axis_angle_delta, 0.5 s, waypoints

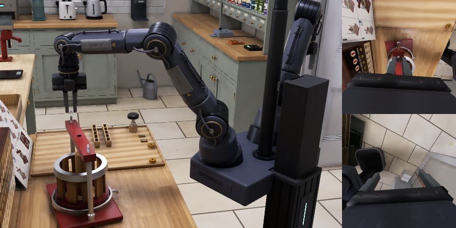R 183 -566 1166, 0 0 -100, 0 -100 0, 110. L 401 549 1163, 0 0 -100, -51 -86 0, 15. Base. Camera -883 1291 1704, 68 -64 -36, -68 -73 3

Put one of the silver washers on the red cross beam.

right position: 0.0 0.0 0.0
left position: -0.6 0.3 -0.5; gripper: 1.2
base: 0.0 0.0 0.0
